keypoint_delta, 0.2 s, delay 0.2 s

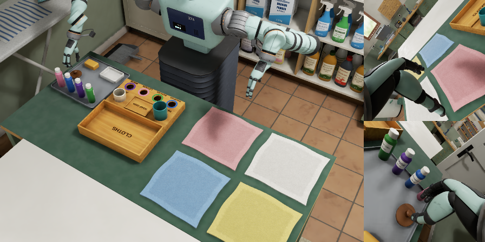R -526 1244 1497, 1 100 0, -52 0 -86, 38, tips 13 14 105, 18 64 105, 3 64 105. L 260 1097 1160, 0 100 0, 53 0 85, 81, tips 13 10 103, 18 -89 104, 3 -89 105. Base. Camera 1333, -1 74 67, 100 2 0

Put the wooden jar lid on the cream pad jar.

R495538504496500497501500504t500500500i500500500 L500500500 B500500500
